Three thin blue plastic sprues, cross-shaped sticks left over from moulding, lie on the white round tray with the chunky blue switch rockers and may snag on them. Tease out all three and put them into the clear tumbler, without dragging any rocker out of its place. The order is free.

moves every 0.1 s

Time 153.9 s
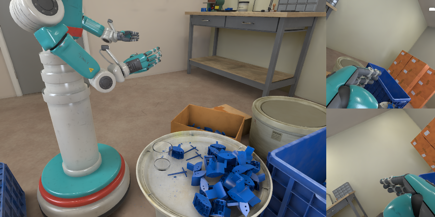C526 R488527406531483594591476466063t510492581i514569582m503570583r492570580l481569568e435498367 L461524497537498407407503463064t510508581i514431582m503430583r492430580l481431568e392498504

L499499499
Rm500499500
R499499499i499500500m500487499r500493501l500499501
R499499499t500500499i497500499m500471490r500472496l501484505
Rt500499498i497500498m501464475r501461481l504464497
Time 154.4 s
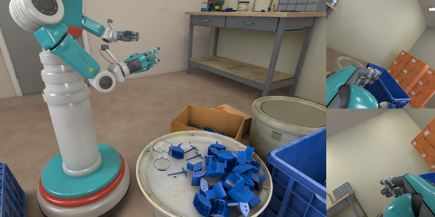C526 R488527406531483594591476466055t510493581i512569582m502548577r492551580l482559572e435498367 L461524497537498407407502463064t510508581i514431582m503430583r492430580l481431568e392498504

Ri497500498m502473472r502467465l505460479
Rt500499499m501488480r501484468l503474470
Rr501496482l501492476
Rm500499495l500501490
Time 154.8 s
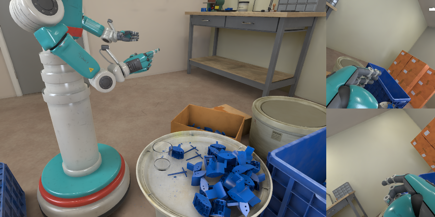C526 R488527406531483594591476466047t510492580i510569580m504529553r493526544l486525543e435498367 L461524497537498407407502463064t510508581i514431582m503430583r492430580l481431568e392498504

Rt500501500m500500496l500501495
R503502501498500500500t500507497i500491494
R509506502494499500500t500512492i500489492
R512508503489498500500i500490493
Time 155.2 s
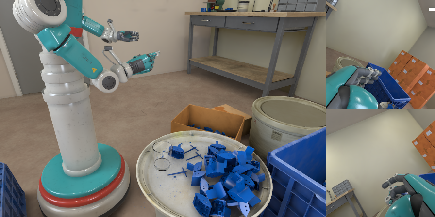C526 R491529406530488595591474468033t510501575i510559574m504529549r494526544l486526539e436499367 L461524497537498407407502463064t510508581i514431582m503430583r492430580l481431568e392498504

R512507503484497501500t500509495i501491497
R511506503482496501500t501513499i501488500
R510505502482496500500i501489500
R510505502482497500500t501509500i501495500
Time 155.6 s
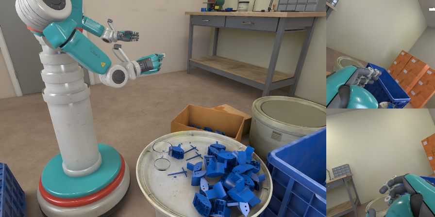C526 R496533408525513596593467481014t511514573i511546573m504529549r494526544l486526539e440497365 L461524497537498407407502463064t510508581i514431582m503430583r492430580l481431568e392498504

R510505503481497501500t500501499i500498499
R510505503481497501500t499503498i501491496m500500499r500500499l500500499
R509505503482497501500t500501499i500498500m501500500r500501500l501500500
R509505503482496500500t500502499i500497500m501500500
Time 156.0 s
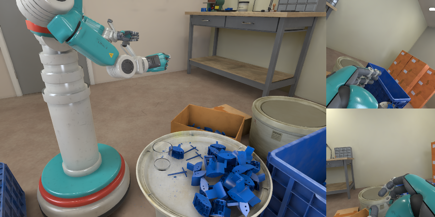C526 R500536409520539590594465494008t511517571i512542572m504529549r494526544l486526539e443494362 L461524497537498407407502463064t510508581i514431582m503430583r492430580l481431568e392498504

R510505504482496500500t501510497i501493497m500500499r500500499l500500499
R510505504482497501500t500500501i499502501m499500500r499500500l500500501
R510505504482497501500i499504502
R510505504482497501500m500500501r500500501l500500501
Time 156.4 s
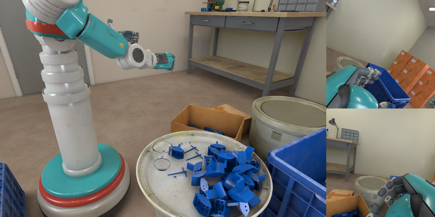C526 R504539411515562577594466509007t511518572i511543573m504529548r493526544l486526540e447492361 L461524497537498407407502463064t510508581i514431582m503430583r492430580l481431568e392498504

R510505504482497500500
R510506504482496500500i500501500
R510506504482496501500
R509506504482497501500
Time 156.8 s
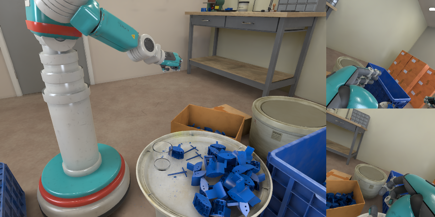C526 R509542412511581558593471522010t511517572i511544573m504529549r494526544l486526540e452492361 L461524497537498407407502463064t510508581i514431582m503430583r492430580l481431568e392498504

R509505505482497501500
R509505504482496501500
R510506504482496500500
R510506505482497500500
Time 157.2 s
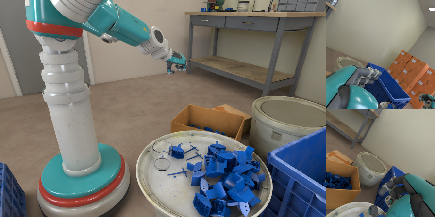C526 R513545414508593535592479534010t511517572i511544573m504529549r494526544l486526540e459491362 L461524497537498407407502463064t510508581i514431582m503430583r492430580l481431568e392498504

R510506505482497501500
R509506505482497501500
R509506504482497500500
R509506504482497500500
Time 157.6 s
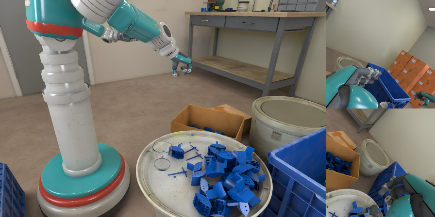C526 R518548415507599509590490542010t511517572i511544573m504529549r494526544l486526540e467492366 L461524497537498407407502463064t510508581i514431582m503430583r492430580l481431568e392498504

R510507504482496501500
R511507505485497501500
R511507505490498500500
R507505504495499500500
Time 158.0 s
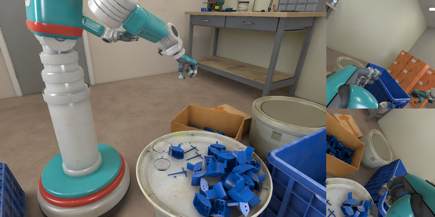C526 R522552417506599490589499546010t511517572i511544573m504529549r494526544l486526540e473495372 L461524497537498407407502463064t510508581i514431582m503430583r492430580l481431568e392498504

R503502501
R500500500
R499499500500500500500
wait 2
R499501500 L499501500
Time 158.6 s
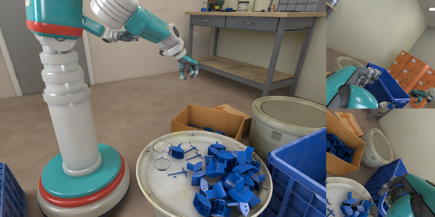C526 R523552417506599489589500546010t511517572i511544573m504529549r494526544l486526540e474495374 L461524497537498407407502463064t510508581i514431582m503430583r492430580l481431568e392498504

R499506499e500508502 L499506500e503506501
R499512499e499515501 L500512500e502512502
R499518499e499521501 L500518500e501518503
R499522500e498525503 L499522499500500500500e502521502
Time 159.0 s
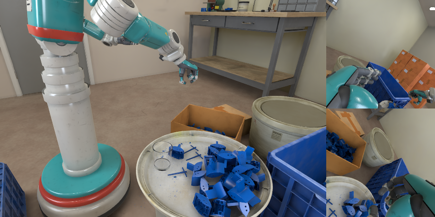C526 R523557417505599489589500546010t511517572i511544573m504529549r494526544l486526540e473501374 L461529497537498407407502463064t510508581i514431582m503430583r492430580l481431568e392503505

R499527500e497528505 L499527499e505523501
R499524499500500500500e498526504 L499524500e504522501
R499521499e500523502 L499521500e502521502
R499520500e500522502 L499520499e501520502
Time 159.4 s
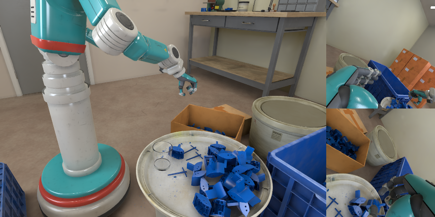C526 R523568417505599489589500546010t511517572i511544573m504529549r494526544l486526540e472512375 L461540497537498407407502463064t510508581i514431582m503430583r492430580l481431568e393512506

R499519500e500522502 L499519499e500520503
R499519500e500522501 L499519500e500520503
R499520499e500522501 L499520500e501521503
R499520499e500523502 L499520499e501521502
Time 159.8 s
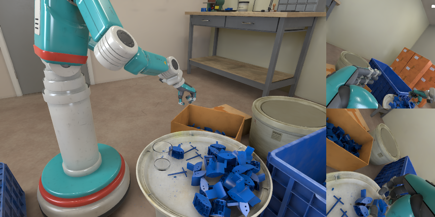C526 R523577417505599489589500546010t511517572i511544573m504529549r494526544l486526540e472521375 L461549497537498407407502463064t510508581i514431582m503430583r492430580l481431568e392521507

R499520500e500522502 L499520499e501521502
R499520500e500522502 L499520500e501520503
R499519500500500500500e500522502 L500519500e501520503
R499518500e500522502 L500519500e501520503
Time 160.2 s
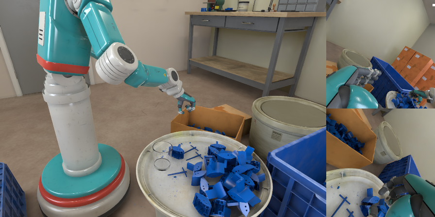C526 R522586417505599489589500546010t511517572i511544573m504529549r494526544l486526540e471530375 L461558497537498407407502463064t510508581i514431582m503430583r492430580l481431568e392529508

R500519500e500523502 L499519500e501520503
R500520500e500523502 L499519499e501520503
R499518500e499522502 L499518499e500520503
R500514500e499521500 L499514500e499517504
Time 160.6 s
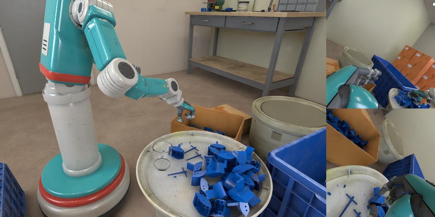C526 R523594417505599489589501546010t511517572i511544573m504529549r494526544l486526540e471540375 L461566497537498407407502463064t510508581i514431582m503430583r492430580l481431568e392538509

R500508500e499516500 L499509500e499512505
Re499509501
L500499499
hold
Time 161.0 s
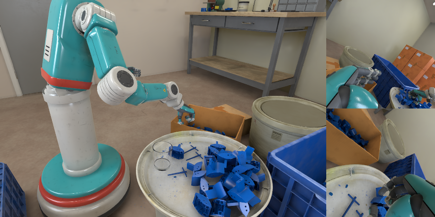C526 R523596417505599489589500547010t511517572i511544573m504529549r494526544l486526540e470544375 L461568497537498407407502463064t510508581i514431582m503430583r492430580l481431568e391540511

hold
R500502499
R502509499500501500500
R506518500500502500500
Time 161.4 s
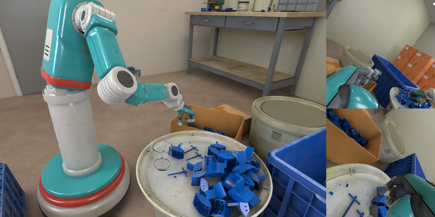C526 R523598417505599489589501546010t511517572i511544573m504529549r494526544l486526540e470544376 L461568497537498407407502463064t510508581i514431582m503430583r492430580l481431568e391540510

R510527500500505499500
R512533499500507499500
R511532500500507500500
R510527500500506500500
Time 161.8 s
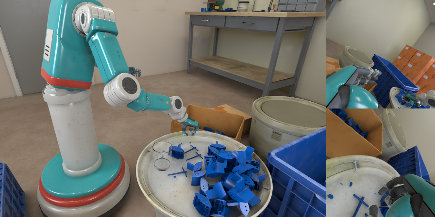C526 R528611417504599489592500538010t511517572i511544573m504529549r494526544l486526540e471551386 L461568497537498407407502463064t510508581i514431582m503430583r492430580l481431568e391540510

R507521500500504499500
R505515500
R502508499500501500500
hold
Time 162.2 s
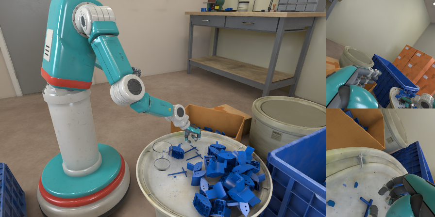C526 R531618417504599488594500534010t511517572i511544573m504529549r494526544l486526540e473553393 L461568497537498407407502463064t510508581i514431582m503430583r492430580l481431568e391540510

hold
hold
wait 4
R499503500501493500500
R499507501501485500500
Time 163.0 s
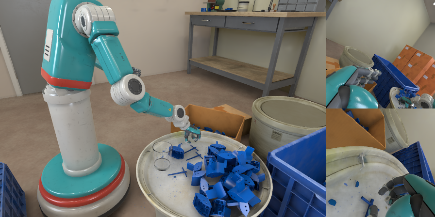C526 R530619417505599489593500538010t511517572i511544573m504529549r494526544l486526540e474553392 L461568497537498407407502463064t510508581i514431582m503430583r492430580l481431568e391540510

R499509500500484500500
R500509500500487500500
R500508499500492500500
R500505499500496500500
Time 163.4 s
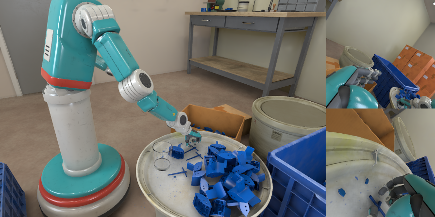C526 R531623417507599490584500555010t511517572i511544573m504529549r494526544l486526540e480550394 L461568497537498407407502463064t510508581i514431582m503430583r492430580l481431568e391540510

R499502500
R499501500
hold
hold
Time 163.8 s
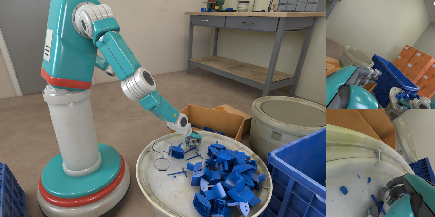C526 R531624417507599490583500556009t511517572i511544572m504529549r494526544l486526540e482550395 L461568497537498407407502463064t510508581i514431582m503430583r492430580l481431568e391540510

hold
Rt500506500i500496501
hold
hold
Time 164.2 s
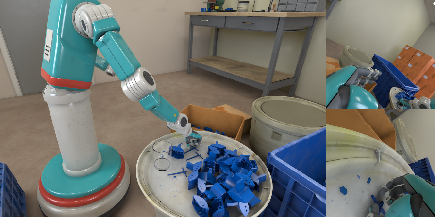C526 R531624417507599490583500556004t511521572i511542572m504529549r494526544l486526540e482550395 L461568497537498407407502463064t510508581i514431582m503430583r492430580l481431568e391540510

Ri501496501
Ri500496501
Rt500502500i500496501
Rt500503500i500496501
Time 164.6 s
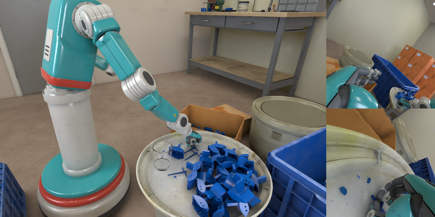C526 R531624417507599490583500556000t511523572i512537573m504529549r494526544l486526540e482550395 L461568497537498407407502463064t510508581i514431582m503430583r492430580l481431568e391540510

Rt501503500i501496500
Rt501504500i501496500
Rt500502500
Rt500503498i500497499m500500499r500500499l500500499
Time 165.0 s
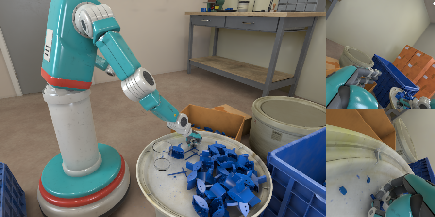C526 R531624417507599490583500556000t511525573i513535573m504529549r494526544l486526540e482550395 L461568497537498407407502463064t510508581i514431582m503430583r492430580l481431568e391540510

Ri500497498m500500498r500500498l500500498
R498499500t500504497i500496498
R498497500m500500498r500500498
R498494500m500500498l500501499
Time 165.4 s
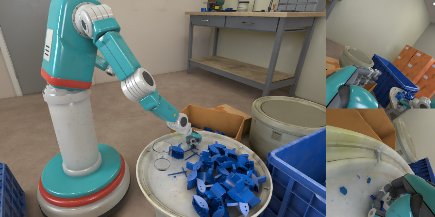C526 R531624417507599490583500556000t511525572i512535573m504529547r494526542l486526538e482550395 L461568497537498407407502463064t510508581i514431582m503430583r492430580l481431568e391540510

R498491500
R499489500
R499487500
R499485500
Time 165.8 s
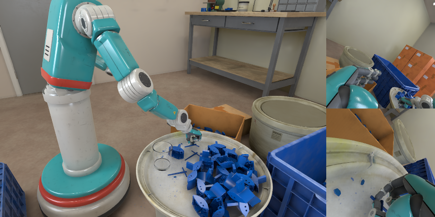C526 R531619417506599490583500556000t510525572i512535573m504529545r494526541l486527537e480549390 L461568497537498407407502463064t510508581i514431582m503430583r492430580l481431568e391540510

R499485500
R499487500
R499489499
R499493500
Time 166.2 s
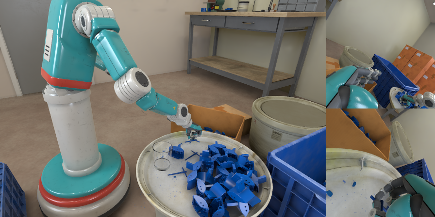C526 R531614417507599490583500556000t510525572i512535573m504529545r494526541l486527537e479547386 L461568497537498407407502463064t510508581i514431582m503430583r492430580l481431568e391540510

R500496500
hold
hold
hold
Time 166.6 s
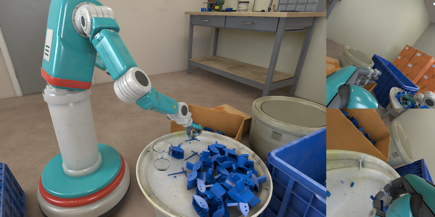C526 R531613417507599490583500556000t510525572i512535573m504529545r494526541l486527537e479547385 L461568497537498407407502463064t510508581i514431582m503430583r492430580l481431568e391540510

R496492497502501498500
R493484494504502497500
R491481492507503494500
R490481491511503491500t502504499r500501499l501500499
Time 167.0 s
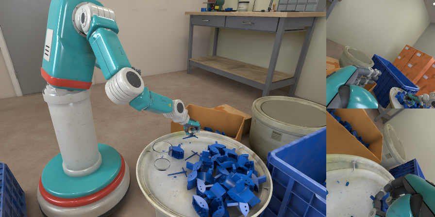C526 R528607415513599498584490553000t510525572i512535573m504529545r494526541l486527537e474546380 L461568497537498407407502463064t510508581i514431582m503430583r492430580l481431568e391540510

R489483490513504490500
R489485490514505490500
R490486489514505489500
R490487489514505489500
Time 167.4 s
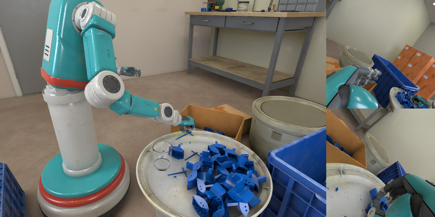C526 R524601411528594517584467542000t512525573i512534573m504529545r494527540l486527536e462546375 L461568497537498407407502463064t510508581i514431582m503430583r492430580l481431568e391540510

R489487490514504489500
R489487490514504489500
R489488490513505489500
R489488489513505490500
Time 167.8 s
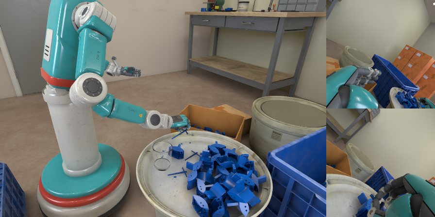C526 R520595407544584532580447528000t512525573i512534573m504529545r494527540l486527536e451547375 L461568497537498407407502463064t510508581i514431582m503430583r492430580l481431568e391541510

R489488489514505490500
R489489489514505489500
R489490489514505489500
R488491489514504489500
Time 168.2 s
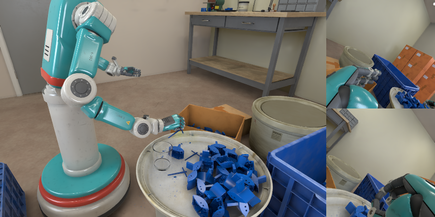C526 R516590402559568545572431510000t512525573i512534573m504529545r494527540l486527536e444548376 L461568497537498407407502463064t510508581i514431582m503430583r492430580l481431568e391541510

R488491489514504489500
R487491488513505490500
R486493487512504491500
R486497486511503492500
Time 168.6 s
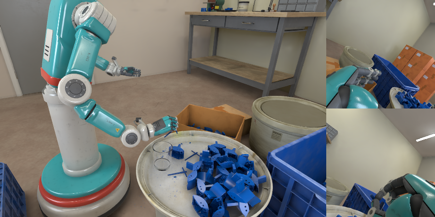C526 R511587397570549552561421492000t512525573i512534573m504529545r494527540l486527536e440548378 L461568497537498407407502463064t510508581i514431582m503430583r492430580l481431568e391541510

R489504489507502494500t500504497
R493509494504502497500
R497507498
hold
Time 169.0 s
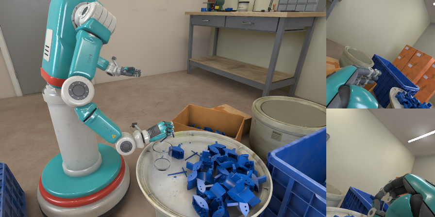C526 R508589395573544553558420486000t511525573i512534573m504529545r494527540l486527536e441550380 L461568497537498407407502463064t510508581i514431582m503430583r492430580l481431568e391541510

hold
hold
R498505499
R496511499
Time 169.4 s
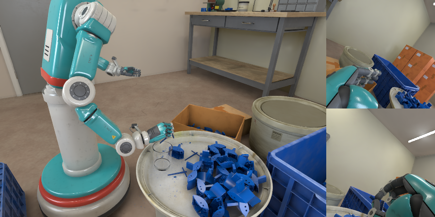C526 R508591395573544553558420486000t511525573i512534573m504529545r494527540l486527536e442550380 L461568497537498407407502463064t510508581i514431582m503430583r492430580l481431568e391541510

R494515499
R492517499
R494516499
R497514499
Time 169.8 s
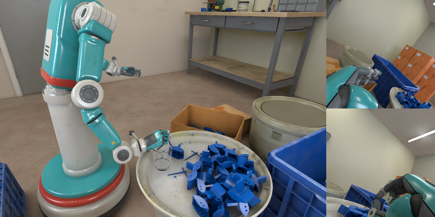C526 R505598394573544553558420486000t511525573i512534573m504529545r494527540l486527536e446554384 L461568497537498407407502463064t510508581i514431582m503430583r492430580l481431568e391541510

R498510500
R499507500t500503499i501497499
R500504499t500501500i500499500
Rt500499500i500501500
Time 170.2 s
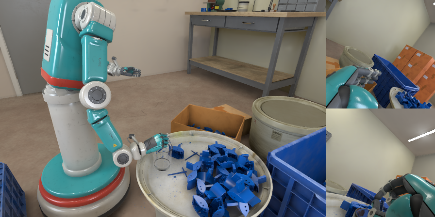C526 R505600394573544553558420486000t511525573i512534574m504529545r494527540l486527536e450555387 L461568497537498407407502463064t510508581i514431582m503430583r492430580l481431568e391541510

Rt500496500i499504500
Rt500494500i499506500
Ri499507500m500500501r500500501l500500501
Rm500499502r500499502
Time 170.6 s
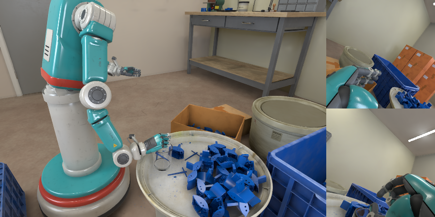C526 R505600394573544553558420486005t511520573i511541573m504529546r494527541l486527537e450555387 L461568497537498407407502463064t510508581i514431582m503430583r492430580l481431568e391541510

Rt500499499m500500503
Rr500500501l500500501
Rr500500501
Rm500500501r500500501l500500501
hold
Rl500499501
Rl500499501
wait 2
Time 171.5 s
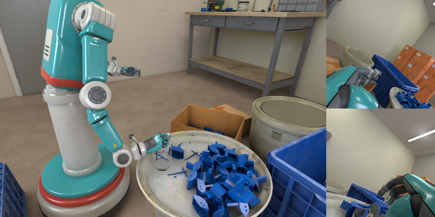C526 R505600394573544553558420486007t511519572i511543573m504528549r494526543l486526539e450555387 L461568497537498407407502463064t510508581i514431582m503430583r492430580l481431568e391541510

R499497500
R499494500
R500491500
R501489500t500499500i500502499
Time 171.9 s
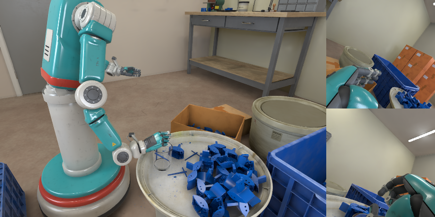C526 R505598394573544553558420487007t511519572i511543573m504528549r494526543l486526539e447554385 L461568497537498407407502463064t510508581i514431582m503430583r492430580l481431568e391541510

R504485502497499501500
R509484505494498503500
R513490507490496505500t500499500
R516498509486495507500
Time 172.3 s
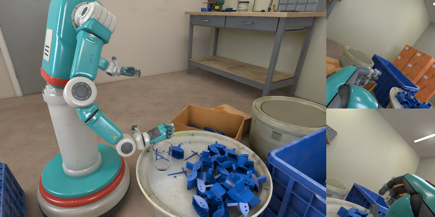C526 R509593396569551551562422495008t511518572i511545572m504528549r494526543l486526539e443550380 L461568497537498407407502463064t510508581i514431582m503430583r492430580l481431568e391541510

R516503509484494508500
R515505508484494508500
R514506507484494508500
R514507507484495508500
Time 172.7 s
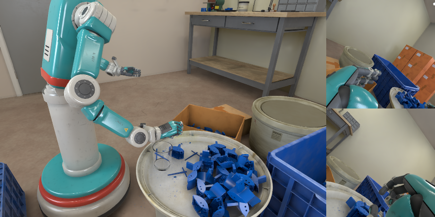C526 R515596400558570542570431519009t511518572i511545572m504528549r494526543l486526539e446548376 L461568497537498407407502463064t510508581i514431582m503430583r492430580l481431568e391541510

R513508507484495508500
R512509507484494508500
R512509507484494508500
R512509507484494509500
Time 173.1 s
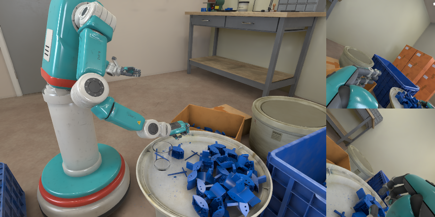C526 R521600403546585527575447540009t511518572i511545572m504528549r494526543l486526539e453547374 L461568497537498407407502463064t510508581i514431582m503430583r492430580l481431568e391541510

R512510507485494509500
R512511507485495508500
R511511506484495508500
R510512506484494508500
